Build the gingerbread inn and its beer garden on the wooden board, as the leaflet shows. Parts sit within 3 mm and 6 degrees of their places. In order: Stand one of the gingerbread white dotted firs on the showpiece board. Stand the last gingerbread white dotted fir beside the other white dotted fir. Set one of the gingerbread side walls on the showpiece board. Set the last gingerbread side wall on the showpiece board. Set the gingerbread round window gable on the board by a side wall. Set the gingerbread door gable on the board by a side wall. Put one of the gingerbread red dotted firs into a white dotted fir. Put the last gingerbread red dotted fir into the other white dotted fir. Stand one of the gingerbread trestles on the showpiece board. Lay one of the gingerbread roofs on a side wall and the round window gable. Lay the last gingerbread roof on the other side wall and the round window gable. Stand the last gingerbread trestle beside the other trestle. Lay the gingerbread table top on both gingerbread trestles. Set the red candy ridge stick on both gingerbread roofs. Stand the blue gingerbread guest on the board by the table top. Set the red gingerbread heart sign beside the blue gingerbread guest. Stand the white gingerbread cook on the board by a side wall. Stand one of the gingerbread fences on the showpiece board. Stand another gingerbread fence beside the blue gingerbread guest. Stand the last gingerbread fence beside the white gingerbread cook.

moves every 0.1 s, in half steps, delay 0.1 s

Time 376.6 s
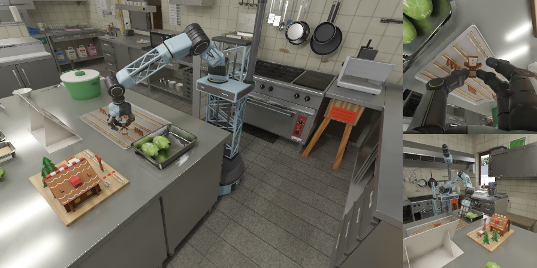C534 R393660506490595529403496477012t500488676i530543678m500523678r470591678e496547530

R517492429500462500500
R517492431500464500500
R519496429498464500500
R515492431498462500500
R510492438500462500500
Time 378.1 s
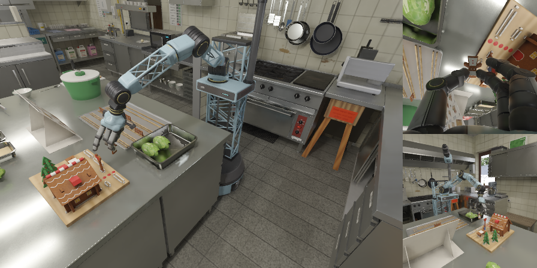C534 R394655458470595505474497404012t500488676i530543678m500523678r470591678e496549529

R488492460500464500500
R490494458498462502500
R494494458498462502500
R496494458500464500500
R494494458500464500500
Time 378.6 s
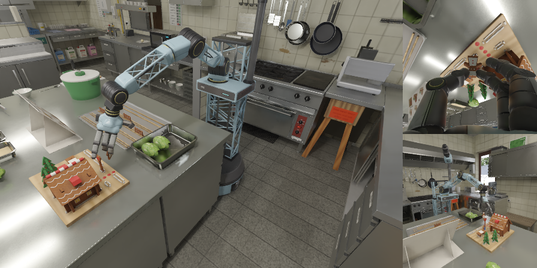C534 R392653447469595495509497400012t500488676i530543678m500523678r470591678e490551530

R494494458498462500500
R498492458498462500500
R498492460498464500500
R500498460500464500500
R501500462500462500500
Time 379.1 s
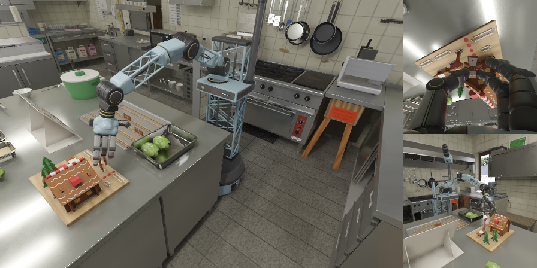C534 R392651435473595485543498410012t500488676i530543678m500523678r470591678e483555532

R501504462498462500500
R501510462498464500500
R504524462498464500500
R505542464500464502500
R503554474500472502500
